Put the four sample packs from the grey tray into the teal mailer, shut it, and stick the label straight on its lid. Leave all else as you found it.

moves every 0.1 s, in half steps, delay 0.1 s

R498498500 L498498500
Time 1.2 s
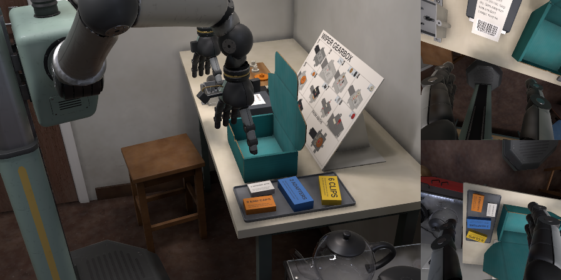C530 R511640501500600500460500592126t500425645i523574647m500574647r477574647e454547455 L493645593499600500540500408126t500576645i523426647m500426647r477426647e440557644

B499495496
B496484487
B492470475
R498502490 L498498490 B490460467
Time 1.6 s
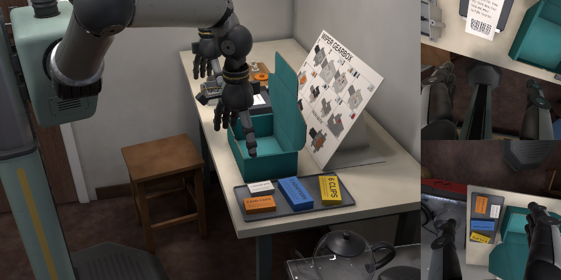C530 R510640494500600499463501593126t500425645i523574647m500574647r477574647e452547451 L494645587499600499538499407126t500576645i523426647m500426647r477426647e443557640

B489456465
B490461469
B493474479
B497489490
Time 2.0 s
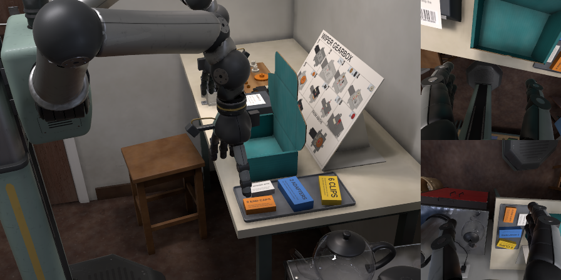C530 R506641461500600501472499596126t500425645i523574647m500574647r477574647e444548426 L499645554499600501528501404126t500576645i523426647m500426647r477426647e453557615

hold
hold
hold
hold
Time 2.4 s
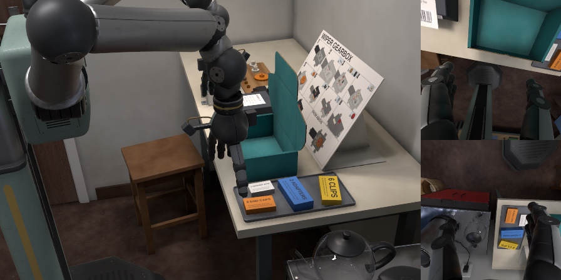C530 R505640462500600499472501596126t500425645i523574647m500574647r477574647e442547423 L499645556499600499528500404126t500576645i523426647m500426647r477426647e454557612

hold
hold
hold
hold
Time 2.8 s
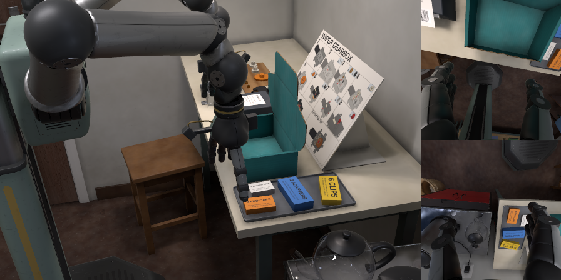C530 R505640460500600500473500596126t500425645i523574647m500574647r477574647e442548422 L499645553499600500527500404126t500576645i523426647m500426647r477426647e454557611

hold
hold
R498498498
R498498496
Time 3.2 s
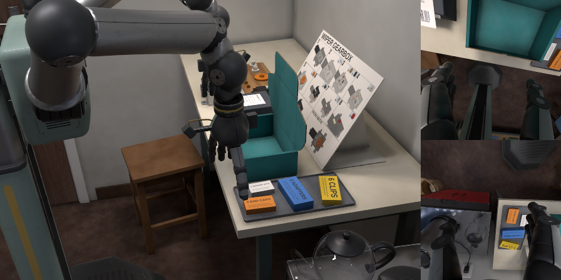C530 R505640460500600500473500596126t500425645i523574647m500574647r477574647e442547423 L499645554499600500528500404126t500576645i523426647m500426647r477426647e454557611

R498498494502500498500
R498498490504500498500
R496498486504500498500
R498498484504500496500
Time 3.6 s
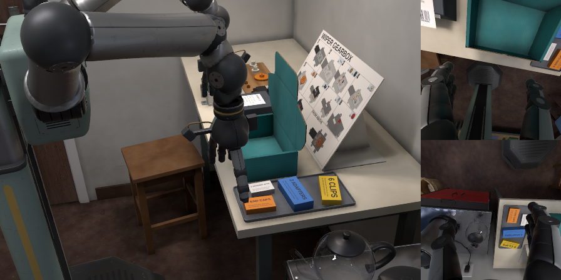C530 R505640458501600502473498596126t500425645i523574647m500574647r477574647e441549421 L499645554499600500528500404126t500576645i523426647m500426647r477426647e454557611

R497500482506498496500
R497502478506498496500
R495504478508498494500
R495506478510498494500
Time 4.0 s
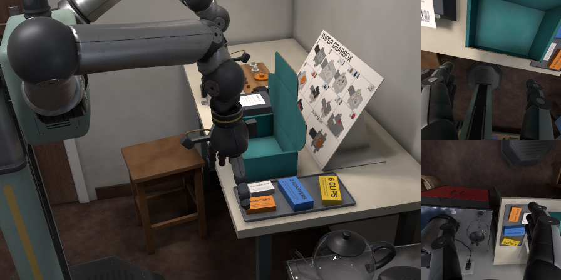C530 R505641454505600507472495596126t500425645i523574647m500574647r477574647e437553416 L499645554499600500528500404126t500576645i523426647m500426647r477426647e454557611

R495510480510496494500
R497514482510494494500
R498516488510492496500e487542474
R498520492512490494500e489552472
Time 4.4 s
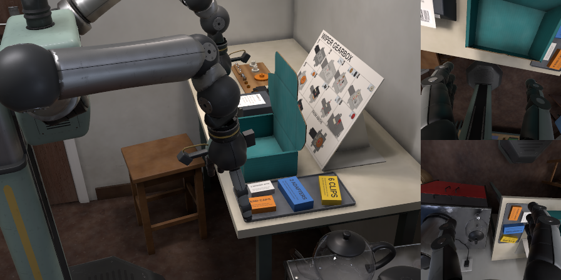C530 R505644449509598515468489594126t500425645i523574647m500574647r477574647e431560410 L499645554499600500528500404126t500576645i523426647m500426647r477426647e454557612

R498524496512490494500e489554472
R500526502512488494500e497558476
R502528510512484494500e501560478
R505530520512480492500e505562482
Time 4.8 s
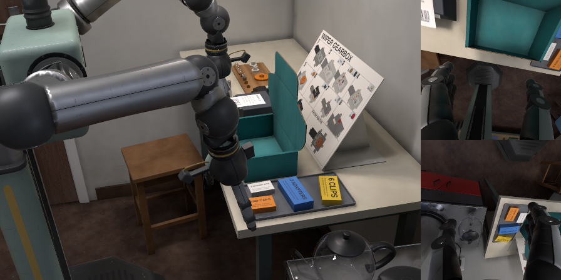C530 R505650449511596525459481589126t500425645i523574647m500574647r477574647e428571404 L499645554499600500528500404126t500576645i523426647m500426647r477426647e454557612

R507530528512478492500e510562484
R509528534512478492500e518562489
R511526540510476490500e522558493
R513526546510472490500e530558497
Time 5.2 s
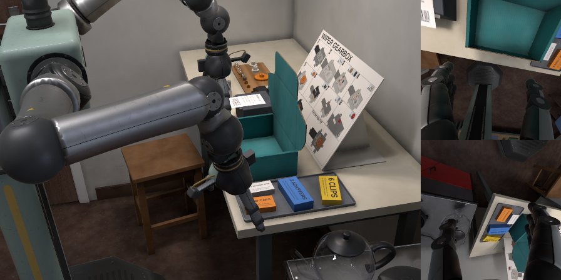C530 R507656454512593535445477581126t500425645i523574647m500574647r477574647e430584401 L499645554499600500528500404126t500576645i523426647m500426647r477426647e454557612

R513522552508470488500e536554503
R516518556506468488500e542548507
R518514560504468488500e548538513
R516512560502466486500
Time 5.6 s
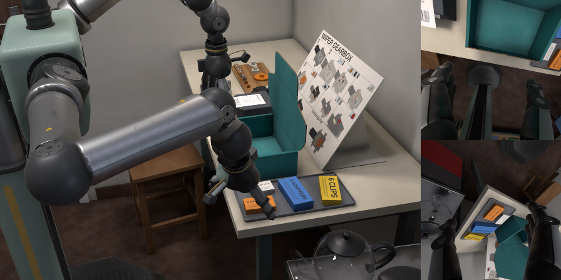C530 R511662466510590543425479562126t500425645i523574647m500574647r477574647e437595401 L499645554499600500528500404126t500576645i523426647m500426647r477426647e454557612

R516504558500466486500
R516500556498466486500e551518521 Le502502498
R518498554498466484500e547508523
R520494557495462482500e553500525
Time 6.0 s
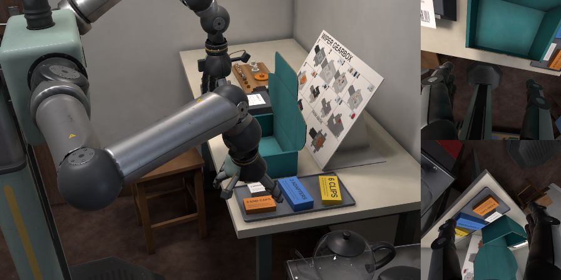C530 R515663478508589545411487543126t500425645i523574647m500574647r477574647e447601405 L499645554499600500528500404126t500576645i523426647m500426647r477426647e454557612

R517492552492466484500e555496526
R515490542492470484500e543488525
R513488536492470484500e539484525 Le502498496
R515486530490472484500e537482527
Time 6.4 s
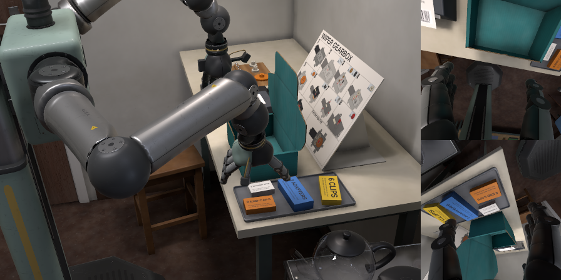C530 R520662488508590542402500518126t500425645i523574647m500574647r477574647e457600410 L499645554499600500528500404126t500576645i523426647m500426647r477426647e454557612

R515486526488474486500e537476525
R513484522488478486500e531478523
R513484518490480486500e525474523
R510486512490480488500e521474519
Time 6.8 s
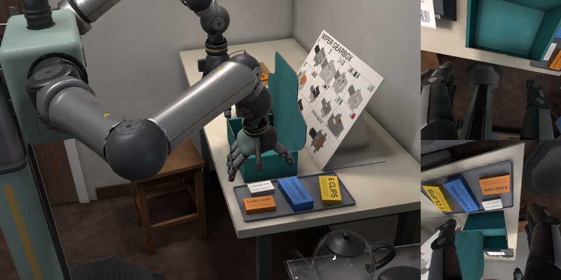C530 R523659493509593537400510500126t500425645i523574647m500574647r477574647e464595415 L499645554499600500528500404126t500576645i523426647m500426647r477426647e454557611

R510484510490484490500e518478515
R508486508490486490500e516482516
R508488506492488492500e512484512
R506490504494490494500e510486512
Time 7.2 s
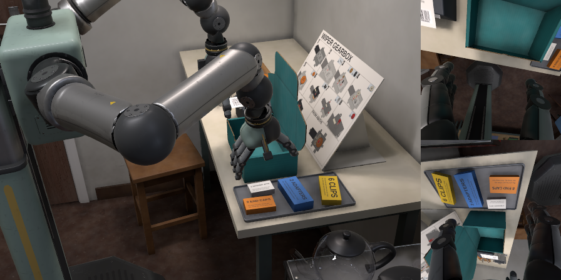C530 R526656495513594530403518485126t500425645i523574647m500574647r477574647e468590418 L499645554499600500528500404126t500576645i523426647m500426647r477426647e454557611

R504490504494494494500e508486510
R502492502496496496500e506490508
R500494502498498498500
hold
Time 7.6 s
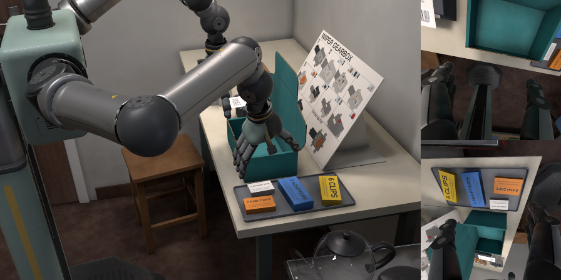C530 R527655495514595528404520480126t500425645i523574647m500574647r477574647e469587420 L499645554499600500528500404126t500576645i523426647m500426647r477426647e454557611

hold
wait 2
R494496502
hold
hold
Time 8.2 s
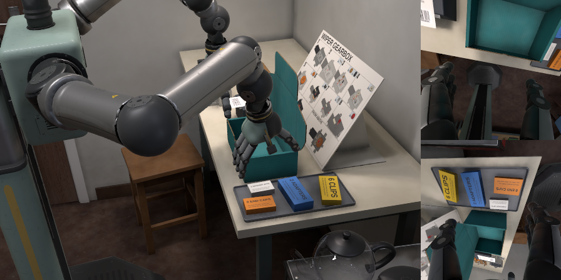C530 R527655495514595527404520480126t500425645i523574647m500574647r477574647e469587420 L499645554499600500528500404126t500576645i523426647m500426647r477426647e454557611

hold
R502498502498498500500t500503500i500497500m500497500r500497500 L494490514496506494500t500496500i500504500m500504500r500504500e489486518
R508498502496498502500t500507500i500493500m500493500r500493500e512484516 L491480532494512488500t500493500i500507500m500507500r500507500e471472549
R514498504492500504500t500510500i500490500m500490500r500490500e523472527 L486466560487522480500t500490500i500510500m500510500r500510500e453472593
